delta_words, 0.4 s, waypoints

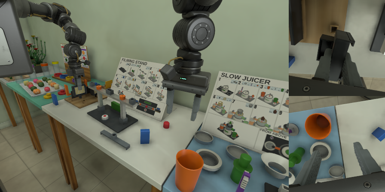R 111 213 370, 0 100 0, -86 0 52, 60. L -380 319 822, 0 100 0, 71 0 -71, 20. Base. Camera 448, 1 41 91, 100 -2 0

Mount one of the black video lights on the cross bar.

R right 0 L right 60 up 131 near 29 cw 22 close 5 B500500500
